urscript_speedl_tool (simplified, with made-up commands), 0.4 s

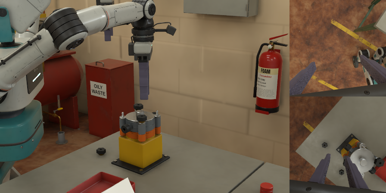R -6 381 1251, 1 100 0, -7 0 -100, 42. L -154 277 1742, 0 100 0, 1 0 -100, 128. Camera 572, 0 30 95, 100 2 0

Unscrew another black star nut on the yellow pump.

right: speedl(in_tool([0.009, 0.219, -0.033, 0.01, -0.01, 1.48]), a=5)
right: rq_move(171)
left: speedl(in_tool([0.000, 0.000, 0.000, 0.00, 0.00, 0.00]), a=5)
left: rq_move(0)
